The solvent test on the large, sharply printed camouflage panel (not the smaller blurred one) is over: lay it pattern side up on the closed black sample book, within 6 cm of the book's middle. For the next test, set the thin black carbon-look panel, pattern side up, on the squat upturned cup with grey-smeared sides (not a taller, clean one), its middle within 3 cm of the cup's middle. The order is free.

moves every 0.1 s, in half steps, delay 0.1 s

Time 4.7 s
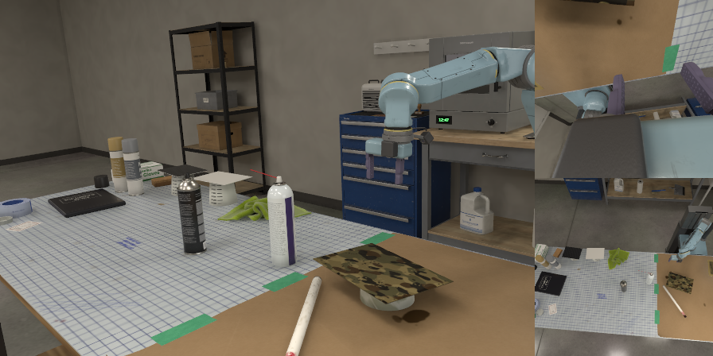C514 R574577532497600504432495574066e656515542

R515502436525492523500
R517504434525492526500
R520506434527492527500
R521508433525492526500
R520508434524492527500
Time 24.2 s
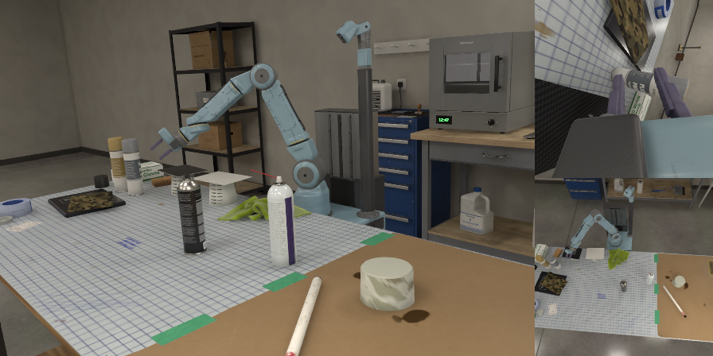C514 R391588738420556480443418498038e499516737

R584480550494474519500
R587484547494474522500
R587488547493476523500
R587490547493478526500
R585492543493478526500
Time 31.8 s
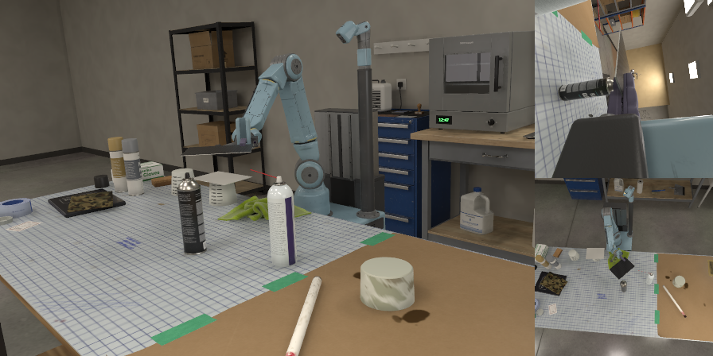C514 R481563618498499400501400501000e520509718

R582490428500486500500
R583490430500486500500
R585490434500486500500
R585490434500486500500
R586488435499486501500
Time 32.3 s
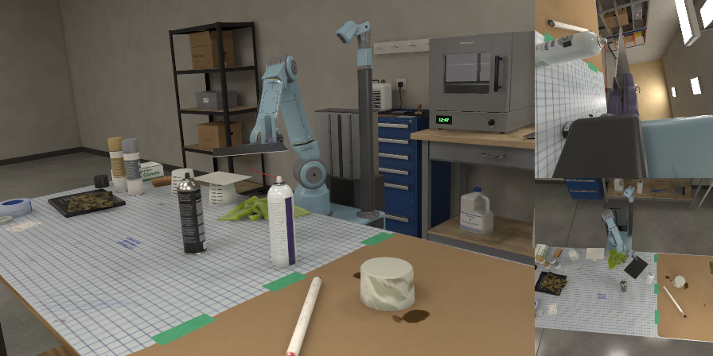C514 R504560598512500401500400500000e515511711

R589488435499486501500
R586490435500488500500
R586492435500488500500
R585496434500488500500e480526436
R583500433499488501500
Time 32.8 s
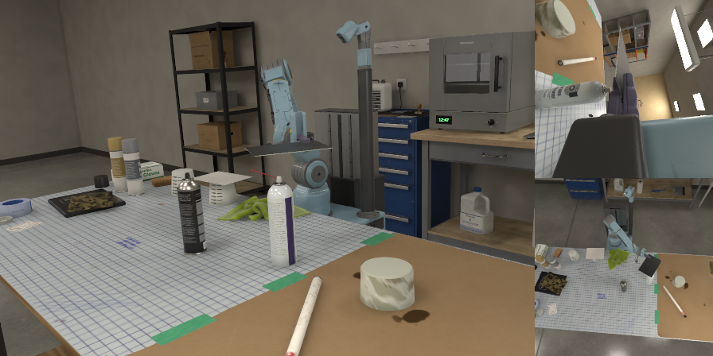C514 R528558579524500403500400500000e510515698

R580506430499488501500
R579512428499488501500
R572524425500490500500
R567532423500492500500
R557540422500494500500
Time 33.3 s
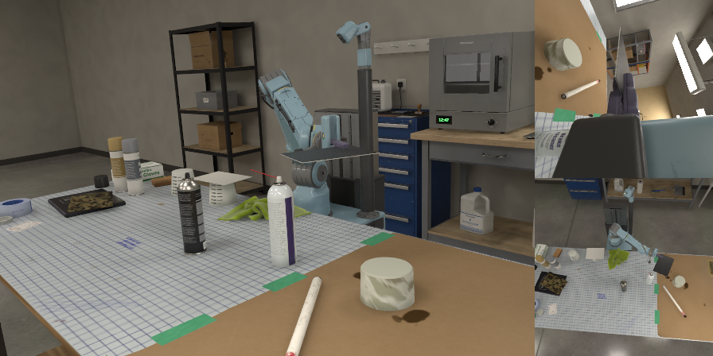C514 R552562557536500407501400500000e509527672

R550548421500496500500
R539558419
R532564421499498499500e512576416
R525570422e509582419
R518576421e516586423
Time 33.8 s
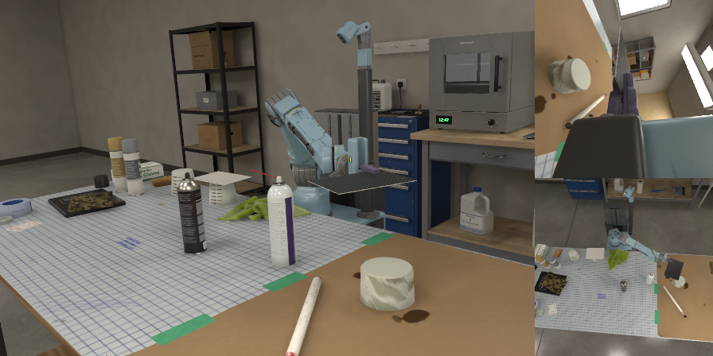C514 R564574538539501408501400500000e513541653

R516576426500502500500e522586431
R512576430500504500500e524588438
R508570437e524582447
R506562446497504500500e525572458
R503546462e520556469
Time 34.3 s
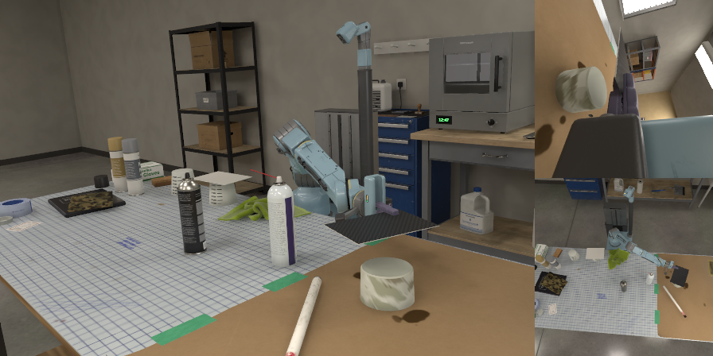C514 R570595519538501408500400499000e519564635

R502532474e513538482
R498514487500502500500e505520491
hold
hold
hold
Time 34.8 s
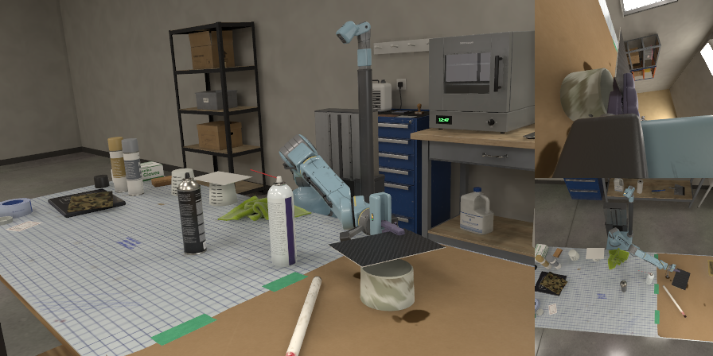C514 R570602513537500407500400500000e522573631

hold
R500516500
R503534500
R506542500
R504538501
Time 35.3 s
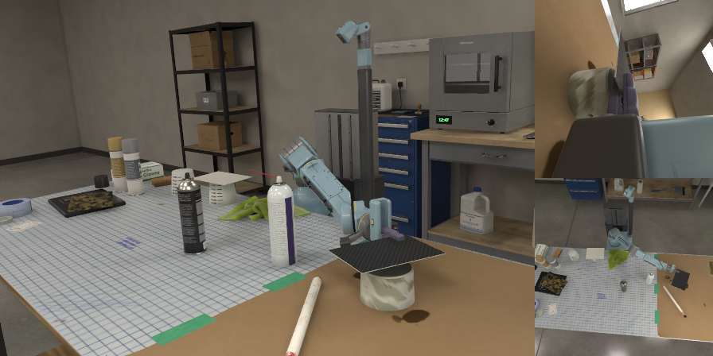C514 R571608513537500407500400500000e522576630

R501528501
R500522500501500499532
R500514500
R499506499
hold
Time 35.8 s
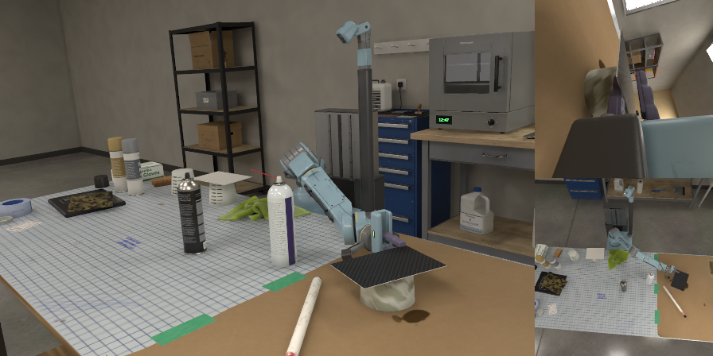C514 R571613513537500407500400499023e522579629

R500500500
hold
hold
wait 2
R500506500503500503500
R501512501506500505500
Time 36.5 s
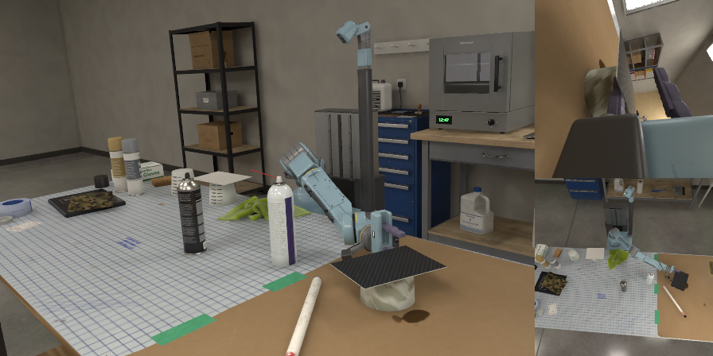C514 R571613513537500407500400499038e522579629

R500514503507500504500
R496516507507500504534
R490514520506500503500
R486508536504500501500
R480502549
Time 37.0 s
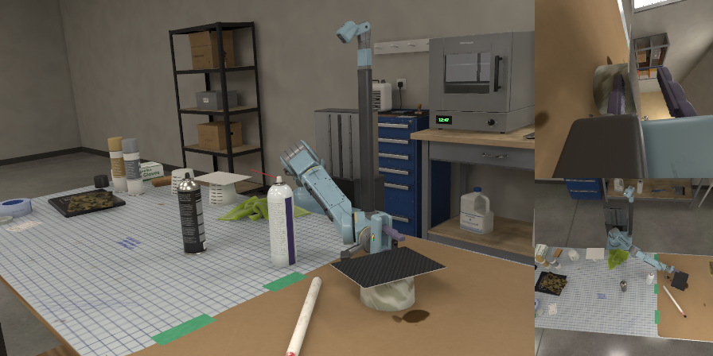C514 R570617515537507407503400494047e522576629

R478498556501500501500
R477486555504500501500
R482470546504500501500e475448531
R489450533504500501500
R492434520504500501500
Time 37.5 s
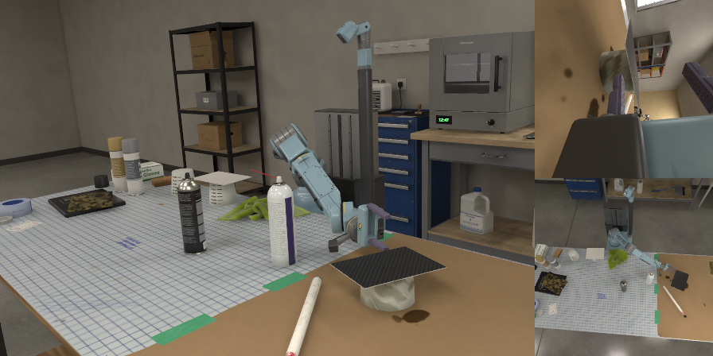C514 R565614529536510407504400491072e514563637

R498422514504500501500
R498426509506500503500
R497440506
R500460503
R500482500
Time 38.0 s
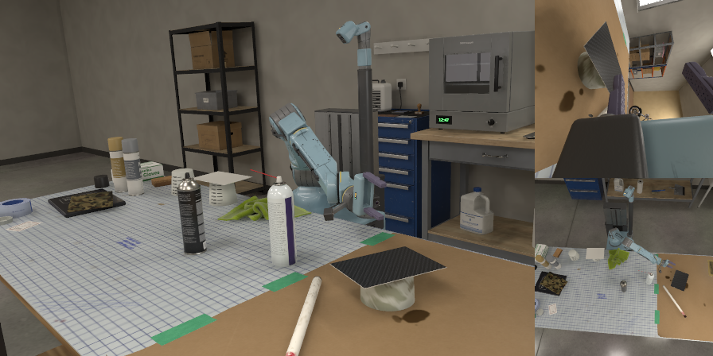C514 R564595533536514408506401487072e516549645

R500494500
hold
hold
hold
hold
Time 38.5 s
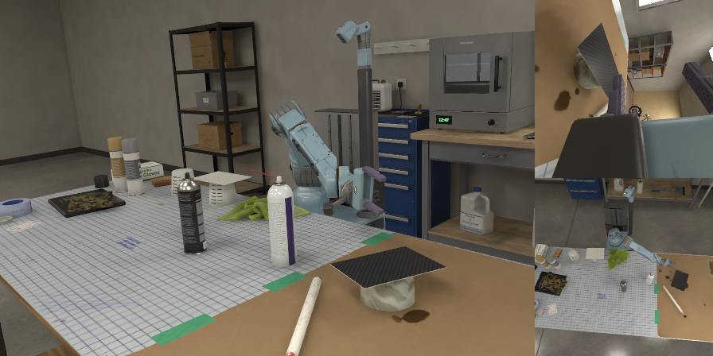C514 R564593533536514408505401487072e516548646

hold
hold
hold
hold
hold
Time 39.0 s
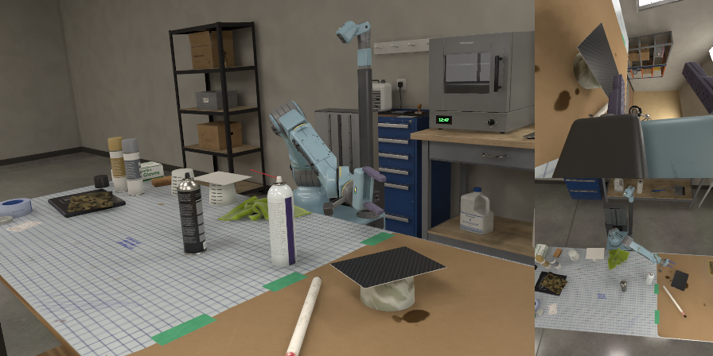C514 R564593533536514408505401487072e516548646

done
